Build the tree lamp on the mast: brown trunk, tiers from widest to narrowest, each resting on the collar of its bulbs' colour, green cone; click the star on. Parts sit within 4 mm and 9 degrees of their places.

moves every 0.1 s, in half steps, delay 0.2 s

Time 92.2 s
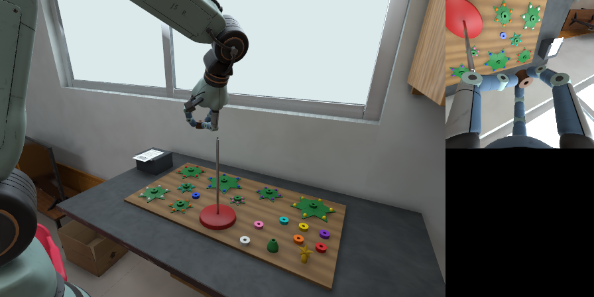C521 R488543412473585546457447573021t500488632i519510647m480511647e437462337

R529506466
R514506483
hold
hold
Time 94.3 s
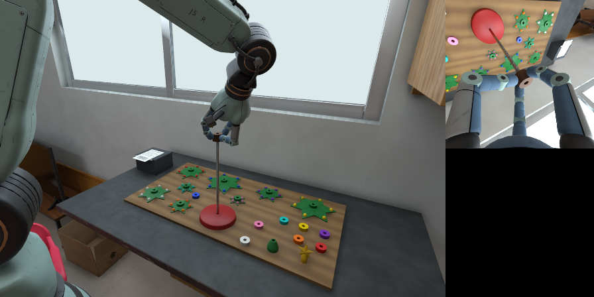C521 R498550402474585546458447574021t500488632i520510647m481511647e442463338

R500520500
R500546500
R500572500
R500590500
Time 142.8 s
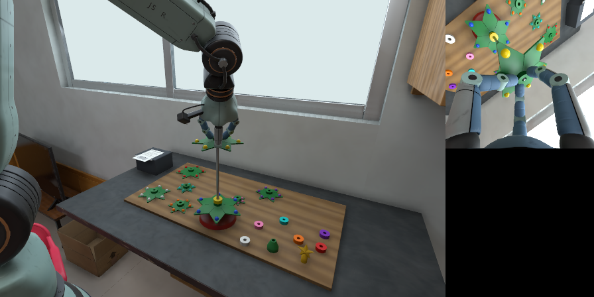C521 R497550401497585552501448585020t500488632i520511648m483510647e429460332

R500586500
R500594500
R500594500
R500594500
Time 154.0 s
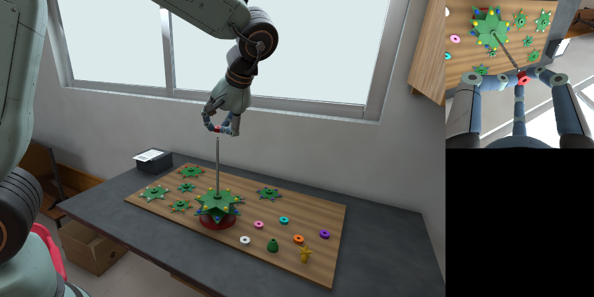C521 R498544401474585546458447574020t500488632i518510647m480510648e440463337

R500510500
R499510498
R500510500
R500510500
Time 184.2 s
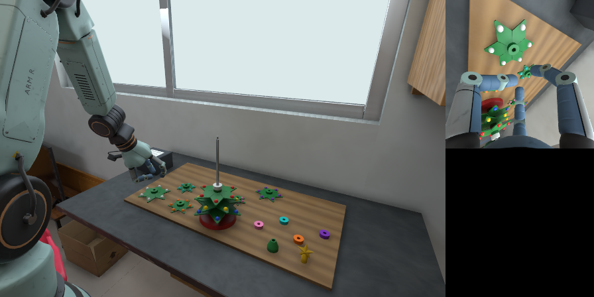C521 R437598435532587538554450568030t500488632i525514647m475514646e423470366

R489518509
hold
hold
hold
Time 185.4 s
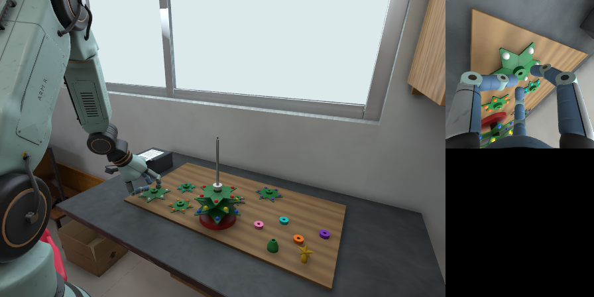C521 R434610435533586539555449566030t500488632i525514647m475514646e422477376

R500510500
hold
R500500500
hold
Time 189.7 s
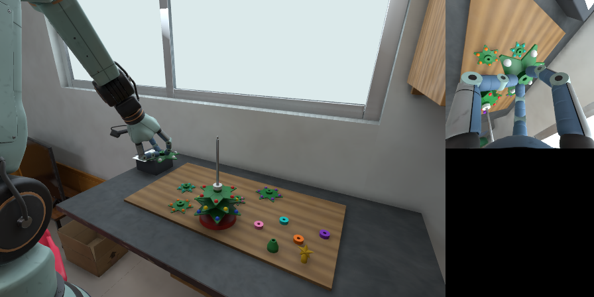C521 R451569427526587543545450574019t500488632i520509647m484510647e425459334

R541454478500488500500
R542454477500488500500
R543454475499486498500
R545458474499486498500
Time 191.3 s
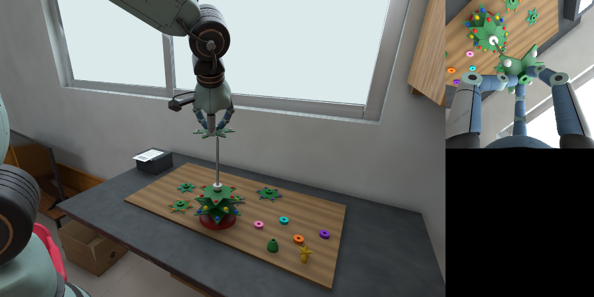C521 R495543402501585553503447585019t500488632i520509647m484510647e424459329

hold
hold
R500502500498506501500
R501506502500512504500
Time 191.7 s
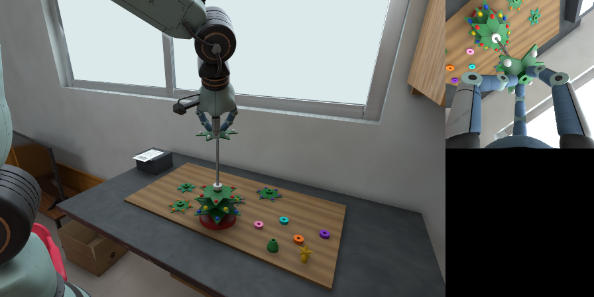C521 R496544401501585553501447585019t500488632i520509647m484510647e424459329

R502510504500512504500
R501512502
R500512500500502500500
R500510500
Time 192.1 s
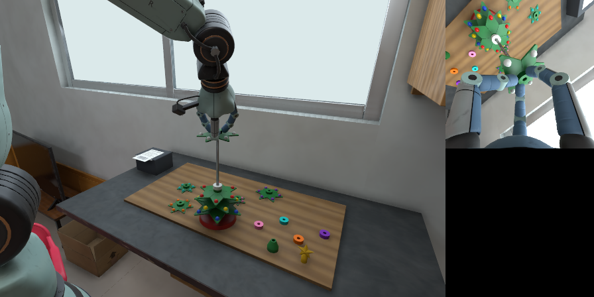C521 R496546402503585553508447585019t500488632i520509647m484510647e425459329

R498510501
R498512501
R500512500
R502512499
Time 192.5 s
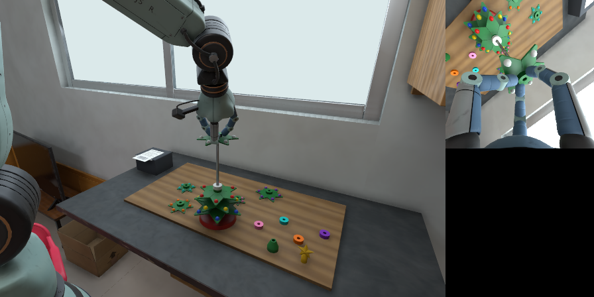C521 R496548402503585553508447584019t500488632i520509647m484510647e425459330

R500508500
R500504500
hold
hold
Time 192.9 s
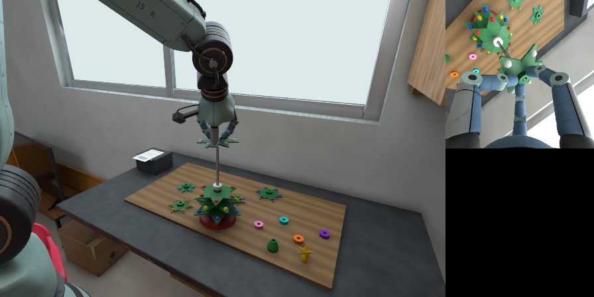C521 R496550402503585553508447584019t500488632i520508647m484510647e426459330

hold
R500518500
R500540500
R500566500
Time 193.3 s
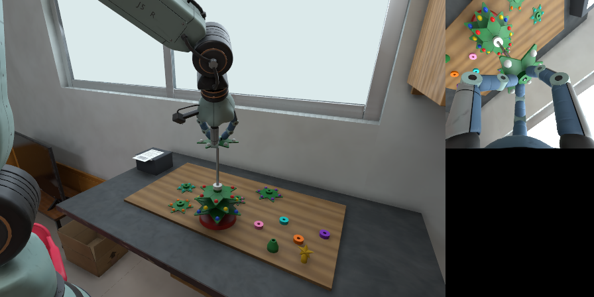C521 R496551401503585553508447584019t500488632i520508647m484510647e427459331

R498582501
R498590501
R500586500
R500578500
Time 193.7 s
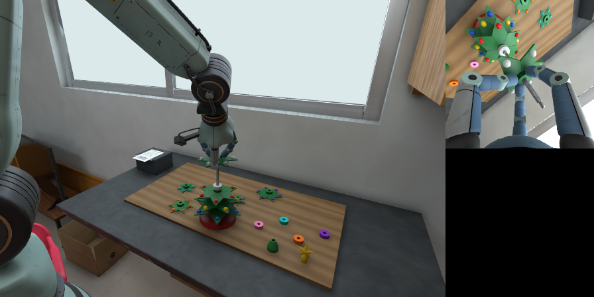C521 R496568402503585553508447584018t500488632i520508647m484510647e435461335

R500564500
R498546501
R497530499
R500514500
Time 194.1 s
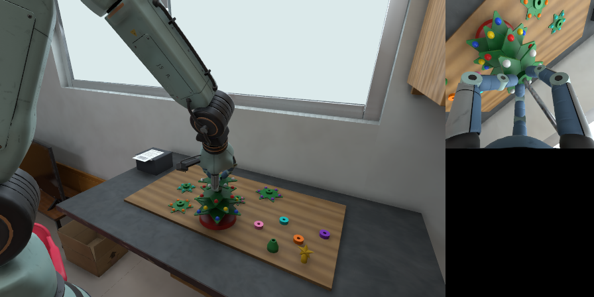C521 R496582402503585553508447585018t500488632i520508647m484510647e443464341

R500504500m499500500
hold
Ri497499499
Rm501499499
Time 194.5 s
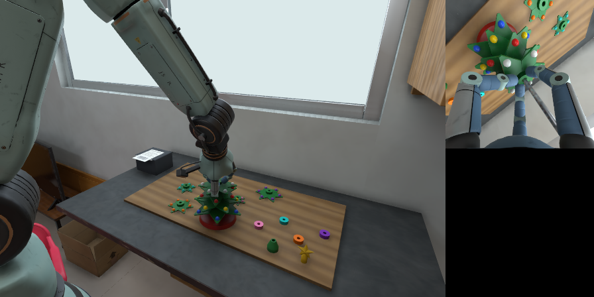C521 R496584401503585553508447585019t500488632i519509647m482510647e445465341

Ri503502499m497501499
hold
Rm498502499
Ri503503500m497503500
Ri504503501m496503501
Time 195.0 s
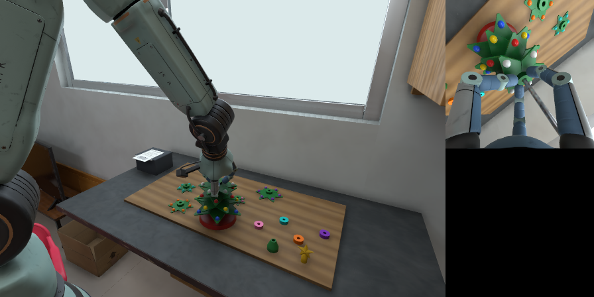C521 R496584401503585553508447585022t500488632i521510646m480510646e444465341

Ri503503501m496503501
hold
Ri501502500
hold
hold
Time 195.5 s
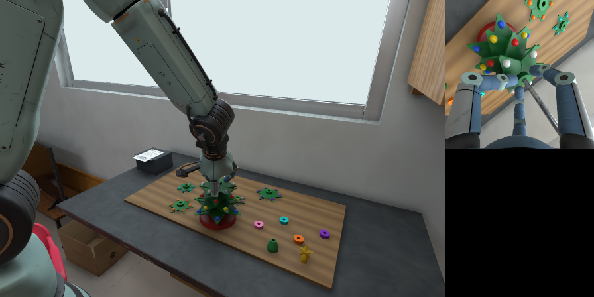C521 R496584401503585553508447585029t500488632i525514647m476514647e444465341

R501494493
R502488484
R507486475
R514486468
R535492461500498500500
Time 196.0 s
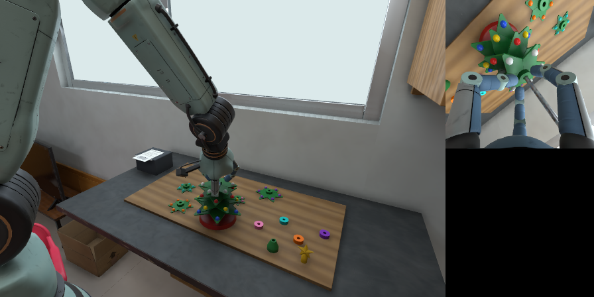C521 R497582398503585553508447584030t500488632i525514647m475514647e443464339

R558498457
R581510460500498500500
R596522465500496500500
R601530471497496499500
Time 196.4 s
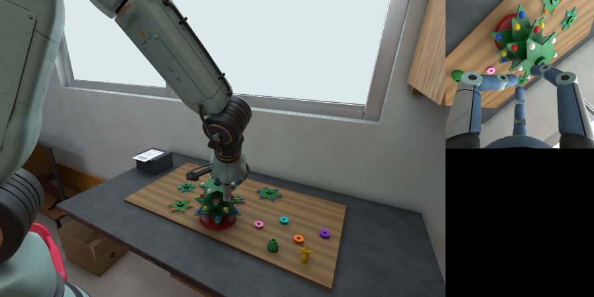C521 R508582390503585553507447584030t500488632i525514647m475514647e449466338

R600534478497496499500
R599538483
R601540487499498498500
R601540491
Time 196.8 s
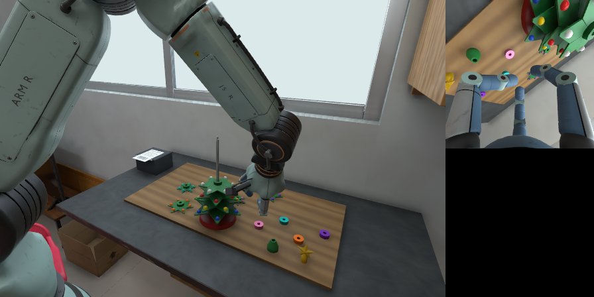C521 R530589384501585552505448585030t500488632i525514647m475514647e468476339

R601542491501498497500
R602542493501498497500
R601540496499498498500
R591534498
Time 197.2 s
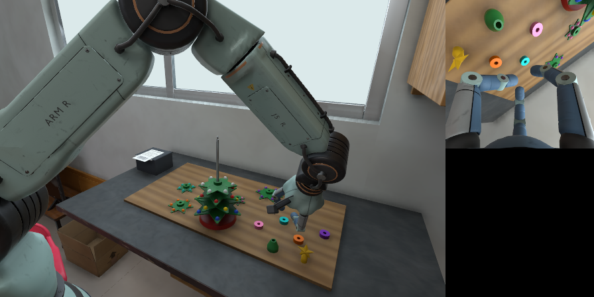C521 R552598382500585552502448585030t500488632i525514647m475514647e485491339

R578528499
R561522500501500497500
R542516501
R520506502
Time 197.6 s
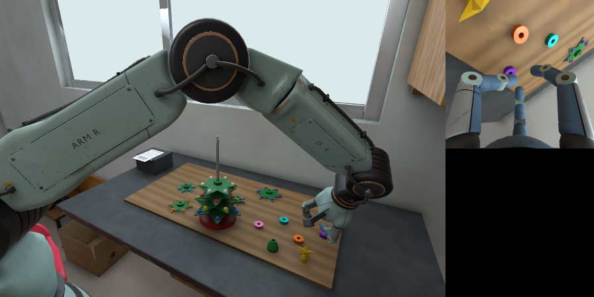C521 R569604381499586552501448586030t500488632i525514647m475514647e496506338

hold
R500500500
R500500500499500498500
R500500500
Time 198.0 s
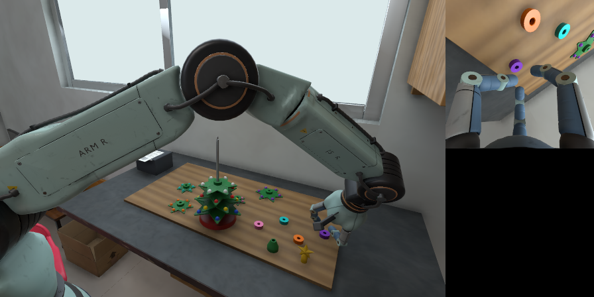C521 R572605382500586552501448586030t500488632i525514647m475514647e497508338

hold
R498502501
R498512501
R500524500
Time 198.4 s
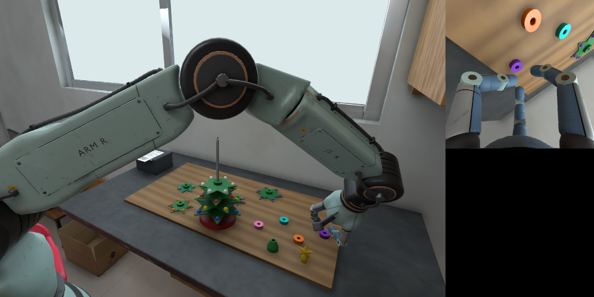C521 R572605382501586551501449586030t500488632i525514647m475514647e497508338

R500534500
R500538500
R500530500
R500520500
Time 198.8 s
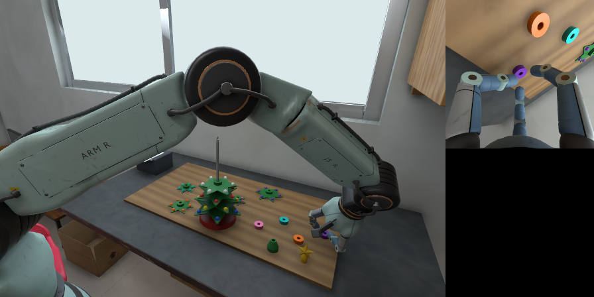C521 R572612382500586551501449586030t500488632i525514647m475514647e499511338

R500510500
hold
hold
Ri497498501m503498501
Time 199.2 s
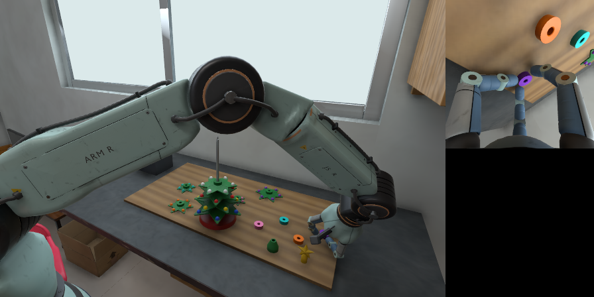C521 R572614382501586551501449586030t500488632i525514647m475514647e499513339

hold
Ri497498501
Ri496498500m505497500
Ri495497499m505497499
Ri495497499m505497499
Ri495498499
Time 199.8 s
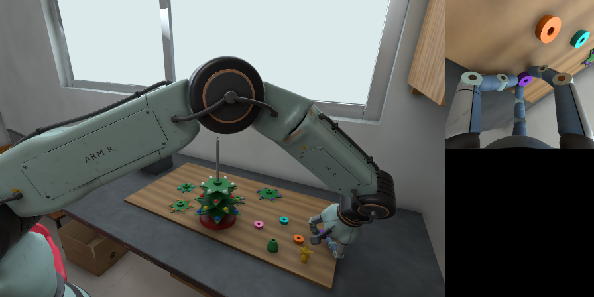C521 R572614382501586551501449586023t500488632i521512648m480512648e499513339

Ri494498498m506498498
Ri493498498m508497497
Ri492498498m508498497
Ri492499497m508499497
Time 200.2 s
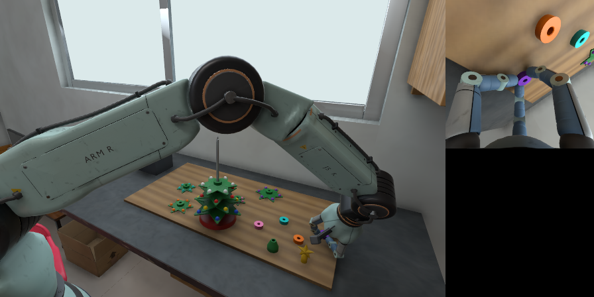C521 R572614382501586551501449586020t500488632i519510647m481510647e499513339

Ri491500497m509499497
R500500500m509500497
R500496500
R498490501
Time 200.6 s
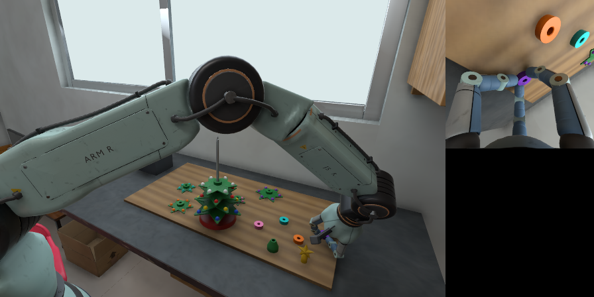C521 R572614382501586551501449586019t500488632i518510647m481510647e499513339

R496480502
R494466502
R484448503500498500500
R472432506500494500500
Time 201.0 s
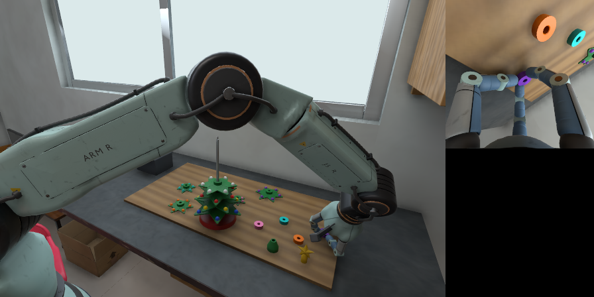C521 R571612382501586551501449586020t500488632i518510647m482510647e499511339

R456420510501492502500
R443414514501490502500
R435416515500488500500
R433418516500486500500
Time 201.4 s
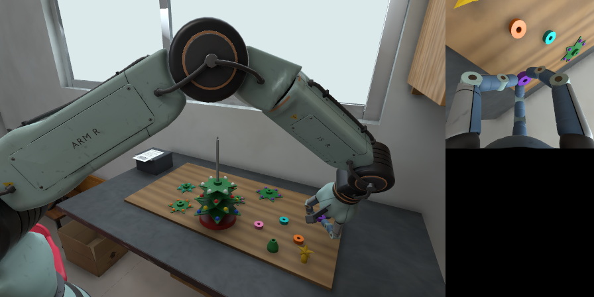C521 R564596383498586552497448585020t500488632i518510647m482510647e489496339

R429420518501486502500
R426422519501486502500
R424424520501484502500
R426428519501482502500
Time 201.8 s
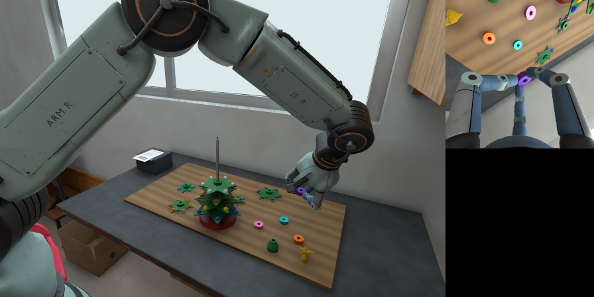C521 R549578387494585552489448585020t500488632i518510647m482510647e475482339

R423428518501482502500
R423428518501482502500
R422430521501482502500
R420432522501482502500
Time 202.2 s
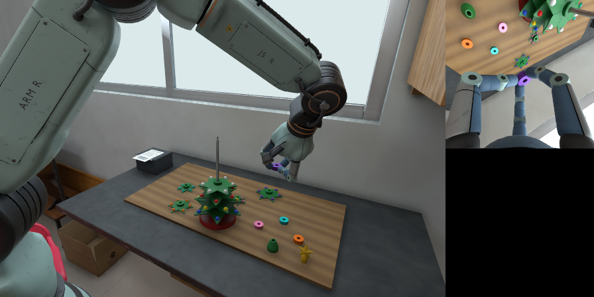C521 R532562391488585551479448582020t500488632i518510647m482510647e461472339

R416438523501480502500
R416446523501480502500
R419458524501480502500
R425472524501482502500
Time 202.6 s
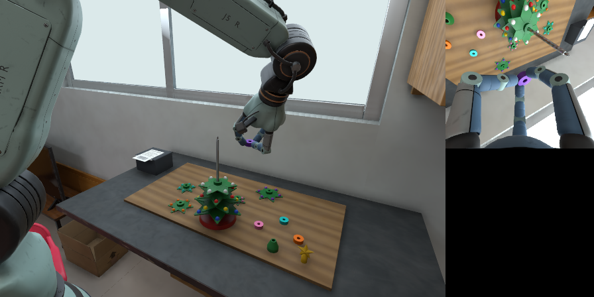C521 R514548396481585549468447579020t500488632i518510647m482510647e447465338

R445488519500486500500
R463498514500490500500
R482502508
R494502502
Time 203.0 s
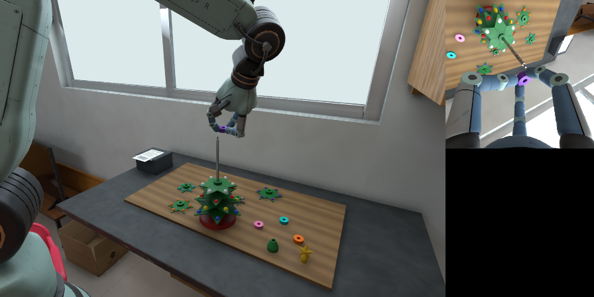C521 R499543401475585546459447574020t500488632i518510647m482510647e440463337

hold
hold
hold
R500504500
R497508499498500501500
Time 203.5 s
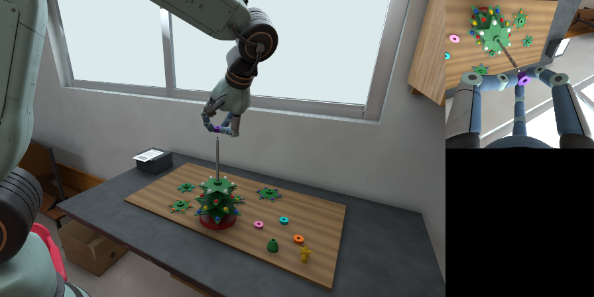C521 R498544401474585546458447574020t500488632i518510647m482510647e440462337

R497510499
R498510501
R500510500
R500512500
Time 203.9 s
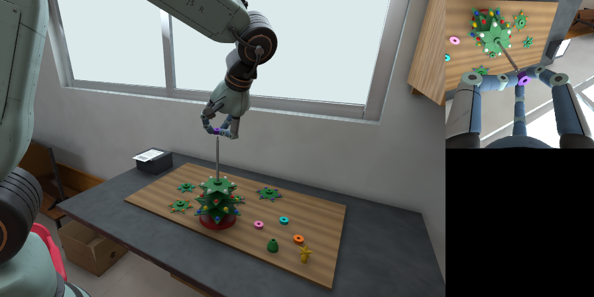C521 R497545401474585546458447574020t500488632i518510647m482510647e440463337

R500512500
R500510500
R500510500
R500510500
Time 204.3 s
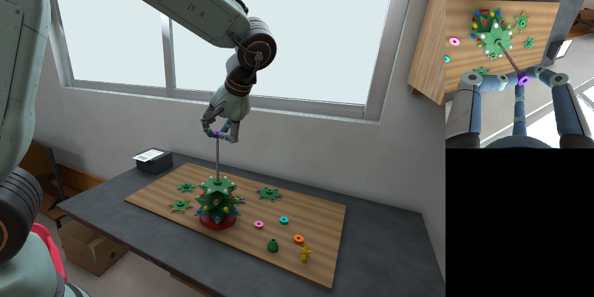C521 R497548401474585546458447574020t500488632i518510647m482510647e441463337

R500510500
R500510500
hold
hold
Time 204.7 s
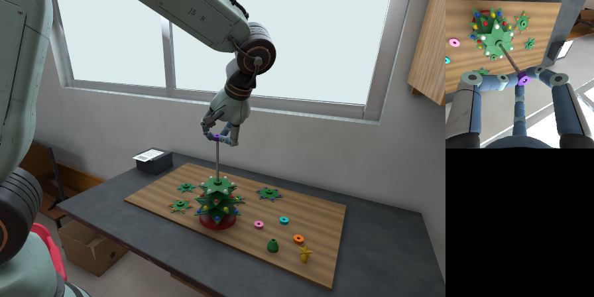C521 R497550401474585546458447574020t500488632i518510647m481511647e442463338

R499502498
hold
R500502500
R500514500
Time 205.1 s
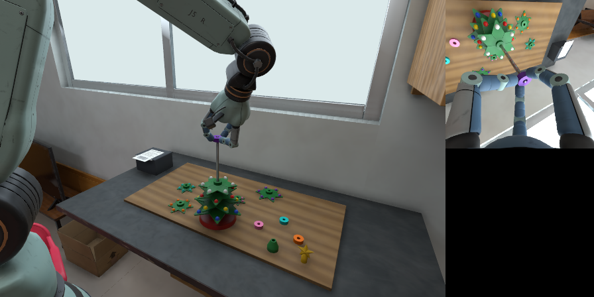C521 R497551401474585546458447574020t500488632i518510647m481511647e442463338

R500532500
R499556498
R499574498
R498580501
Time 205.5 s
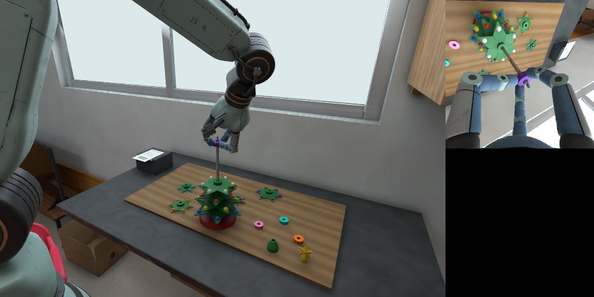C521 R497558401474585546458447574020t500488632i518511647m481511647e444464339

R498580501
R499572498
R499560498499500498500
R499544498
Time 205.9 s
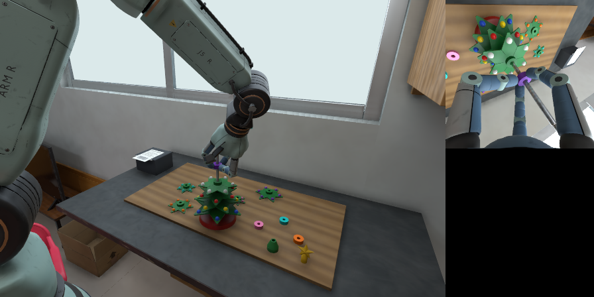C521 R497574401474585546458447574020t500488632i517511647m481511647e452468343

R499528498
R500512500
hold
hold
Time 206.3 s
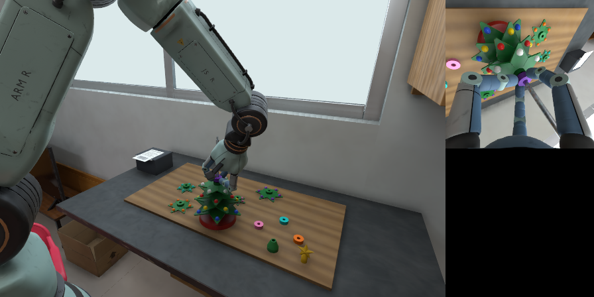C521 R497581401474585545458448574020t500488632i517511647m481511647e455470345

R500500500i503502499m496502500
hold
Rm497502499
Ri504502500m497502500
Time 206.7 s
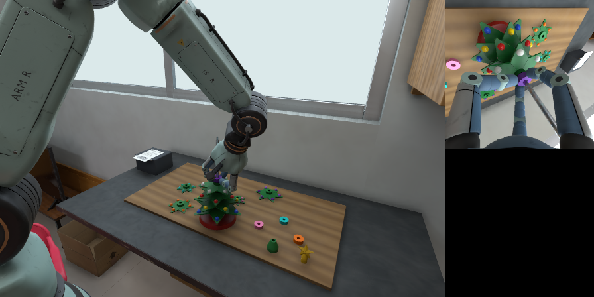C521 R497581401474585545458448574023t500488632i519512646m478513648e455470345

Ri505502501m498501500
hold
hold
hold
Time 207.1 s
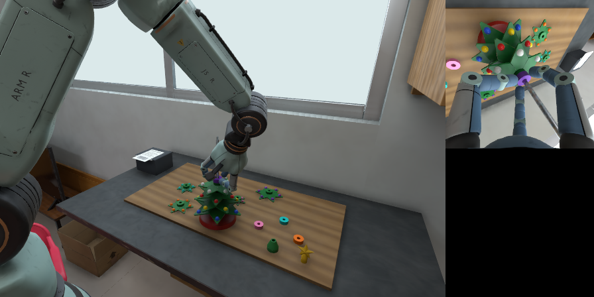C521 R497581401474585545458448574029t500488632i524514647m476514647e455470345

hold
R506494493
R511488486
R518486486
R523486488500498500500
R534488494
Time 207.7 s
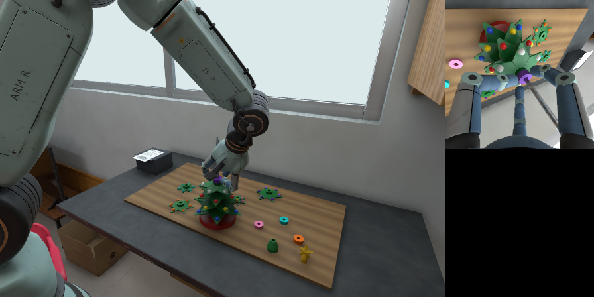C521 R499580399475585545458448574029t500488632i524514647m476514647e455470343

R545494502500496500500
R562510523500494500500
R577524543500492500500
R579536557500492500500
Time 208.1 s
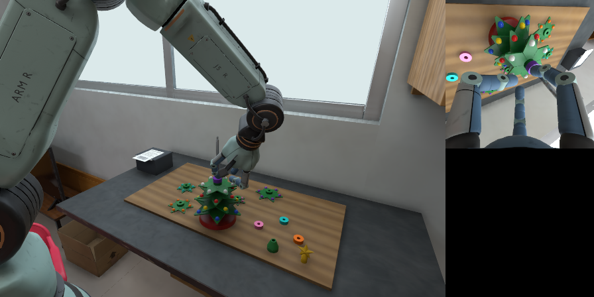C521 R507578399473585545456448573029t500488632i524514647m476514647e462474345

R575542563500494500500
R572548569500494500500
R568552571501494497500
R566556576501496497500
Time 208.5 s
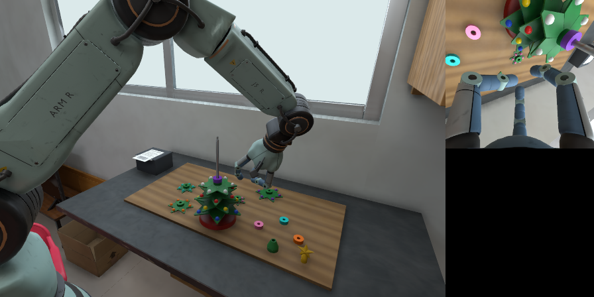C521 R524586411470585542452448571029t500488632i524514647m476514647e477490354

R561554576502498499500
R553550571502498499500
R544542561501498497500
R531532547
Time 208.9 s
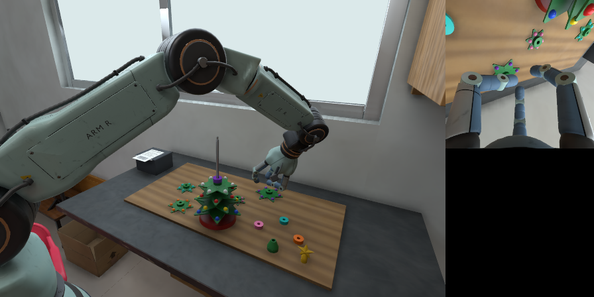C521 R538597427468586541450448569029t500488632i524514647m476514647e489512363

R519522533
R510510518
hold
R501500502
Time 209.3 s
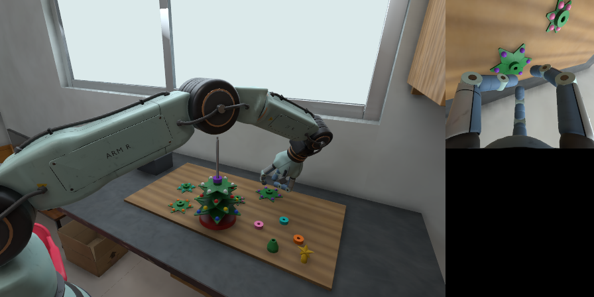C521 R544603436469586541448449569029t500488632i524514647m476514647e492524367

hold
R500502500
R500512500500498500500
R499524498
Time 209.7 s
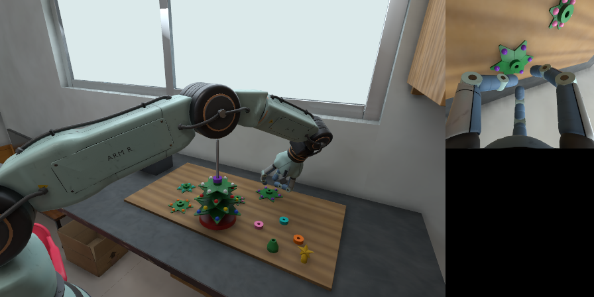C521 R544603436469586541449449569029t500488632i524514647m476514647e492524367

R497536499
R498536501
R500530500
R500520500
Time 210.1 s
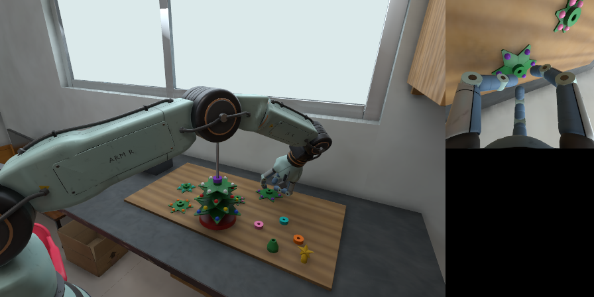C521 R544608436469586541448448568029t500488632i524514647m476514647e493527367

R500510500
hold
R500500500
hold
